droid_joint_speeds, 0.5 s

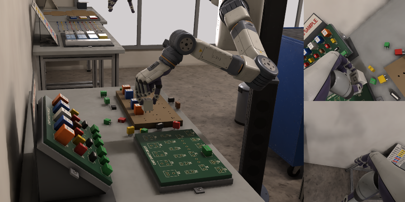R joints 114 27 -97 92 -102 78 -112, 614 -64 327, 0 0 -100, 100 0 0, 96, tips 15 -12 123, 21 106 124, 4 106 125, -13 107 122, -28 104 102. L joints -32 54 60 99 61 -76 0, 342 680 131, 0 0 -100, -91 -42 1, 16, tips 15 -25 124, 15 -66 126, 7 -45 63, -11 -42 56, -22 -42 51. Torso joints 726. Base. Camera 149 1815 554, 14 -93 -35, -99 -17 4

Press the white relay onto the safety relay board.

[0.00, 0.00, 0.00, 0.00, 0.00, 0.00, 0.00, 0.00, 0.000, 0.000, 0.000, 0.000, 0.000, 0.000, 0.000, 0.000, 0.000, 0.000, 0.000, 0.000, 0.000, 0.000, 0.000, 0.06, 0.20, 0.14, -0.90, 0.24, 0.11, -0.75, 0.99, 0.000, 0.000, 0.000, 0.000, 0.000, 0.000, 0.000, 0.000, 0.000, 0.000, 0.000, 0.000, 0.000, 0.000, 0.000, 0.001, 0.000, 0.000, 0.000]
